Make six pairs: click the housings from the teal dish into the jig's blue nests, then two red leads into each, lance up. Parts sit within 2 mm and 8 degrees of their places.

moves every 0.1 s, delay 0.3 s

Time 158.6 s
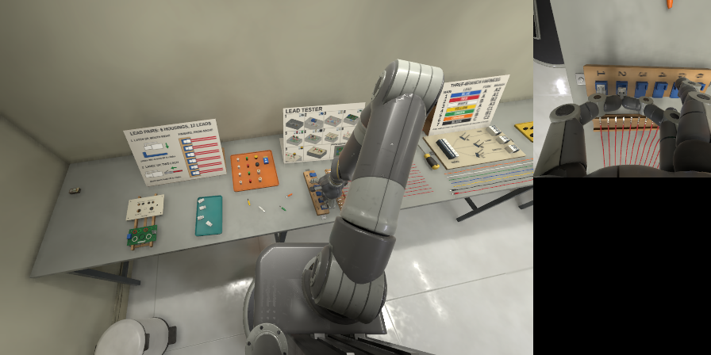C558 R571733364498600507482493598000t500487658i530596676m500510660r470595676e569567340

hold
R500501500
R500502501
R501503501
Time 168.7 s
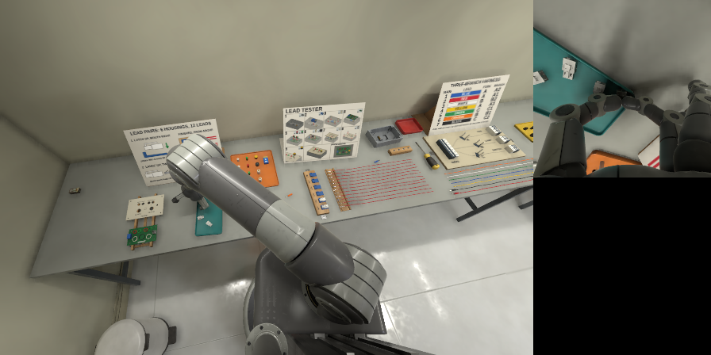C558 R419741366496600505437493578000t500487658i530611668m500510660r470613666e463595317

R500489500i500495503r500492505
hold
hold
R500500500
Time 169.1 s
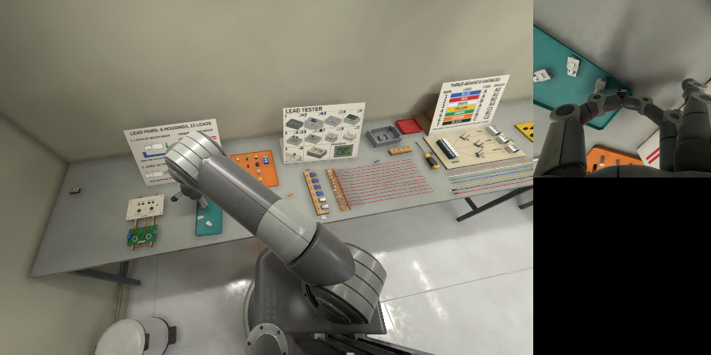C558 R419737366495600505437493578000t500487658i530604672m500509660r470603672e464591316

hold
hold
hold
hold
R502489500500501500500
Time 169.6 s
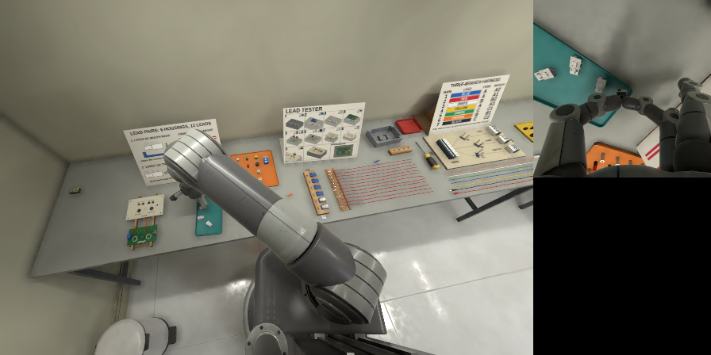C558 R419736366496600505437493578000t500487658i530600675m500509660r470598676e464590316

R506479500500504500500
R518476501500512500500
R531477501500521500500
R542478503500529500500
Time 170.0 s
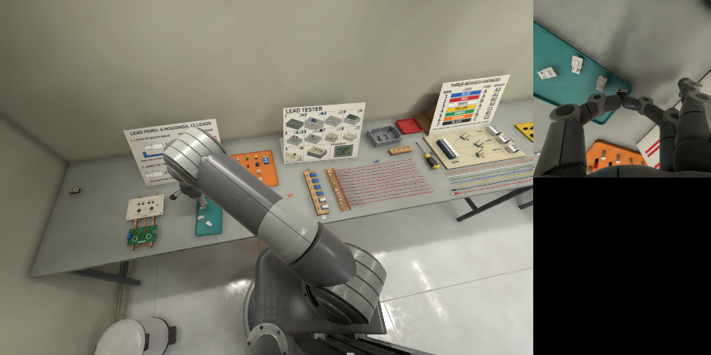C558 R419733366496600505439493579000t500487658i530600675m500509660r470598676e465589316

R550479503499535500500
R553484503499537499500
R552490503500536499500
R552495503500536499500
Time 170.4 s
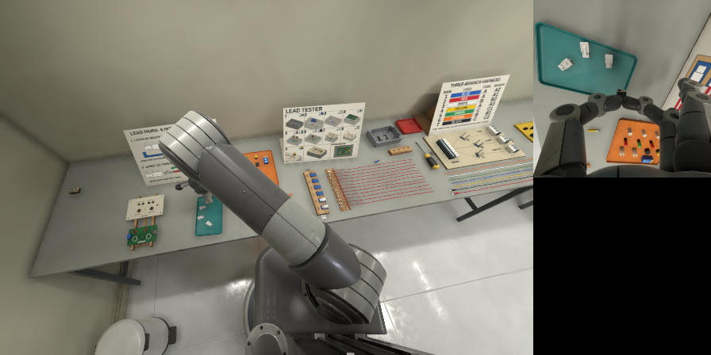C558 R435723367497600507471493595000t500487658i530600675m500509660r470598676e468576313

R553498504499537500500
R554500503499537500500
R553500503500536499500e505497503
R552500503500536499500e505499505
